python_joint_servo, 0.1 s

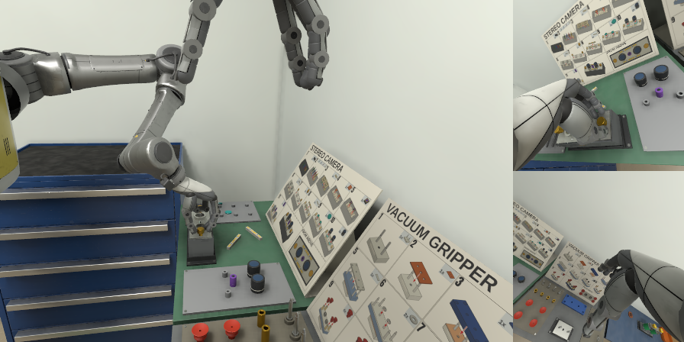R joints 81 84 -40 98 -93 92 -146, 570 -337 498, 0 0 -100, 100 0 0, 104, tips 9 -10 133, 25 112 135, 7 113 135, -11 113 131. L joints 92 41 -118 132 40 -82 147, 528 90 89, 0 -2 -100, -93 -36 1, 22, tips 15 -31 134, 25 -70 135, 7 -70 135, -11 -43 71. Torso joints 792. Base. Camera 516 -672 509, 19 93 -32, 98 -19 4
right.servo_j([1.418, 1.473, -0.692, 1.718, -1.625, 1.612, -2.546])
right.gripper.move(0.104)
right.move_thumb(0.009, -0.010, 0.133)
right.move_index(0.025, 0.112, 0.135)
right.move_middle(0.007, 0.113, 0.135)
right.move_ring(-0.011, 0.113, 0.131)
left.servo_j([1.603, 0.712, -2.051, 2.306, 0.690, -1.432, 2.559])
left.gripper.move(0.022)
left.move_thumb(0.015, -0.031, 0.134)
left.move_index(0.025, -0.070, 0.135)
left.move_middle(0.007, -0.070, 0.135)
left.move_ring(-0.011, -0.043, 0.071)
torso.move(0.792)
base.move(0.000, 0.000, 0.000)

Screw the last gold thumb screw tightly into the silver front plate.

right.servo_j([1.418, 1.473, -0.692, 1.721, -1.625, 1.612, -2.543])
left.servo_j([1.587, 0.636, -1.959, 2.254, 0.928, -1.589, 2.766])
